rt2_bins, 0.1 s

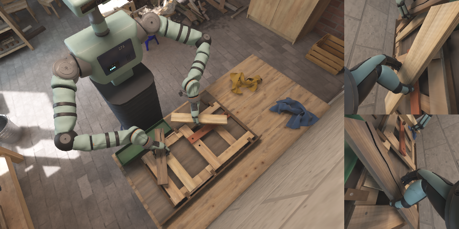R 500 -111 93, 28 -20 -94, 56 83 -1, 49, tips 12 9 105, 20 70 105, 6 70 105. L 492 172 135, 24 25 -94, -71 71 0, 49, tips 13 -8 105, 20 -70 105, 6 -70 106. Base. Camera 823 -212 1085, -41 27 -87, 64 76 -7

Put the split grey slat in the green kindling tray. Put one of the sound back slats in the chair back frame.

0 117 122 128 128 128 109 147 128 128 128 128 128 128 128 128 128 139 114 128 128 128 109 148 128 128 128 128 128 128 128 128 128 128 128 128
